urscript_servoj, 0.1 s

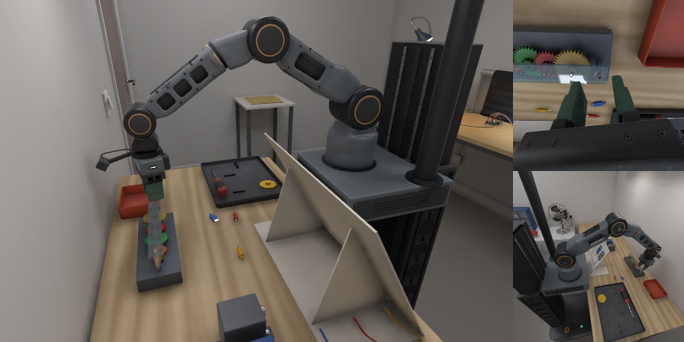R joints 1 51 74 0 55 166, 619 -14 119, -1 0 -100, 23 -97 0, 36. Torso joints 587. Base. Camera 566 717 498, -26 -86 -43, -96 29 -1
servoj([0.0240, 0.8855, 1.2993, -0.0021, 0.9635, 2.8886])
rq_move(156)
set_torso([0.587])
set_base([0.000, 0.000, 0.0000])

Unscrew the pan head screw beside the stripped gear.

servoj([0.0257, 0.9194, 1.2756, -0.0024, 0.9537, 2.8877])
rq_move(210)
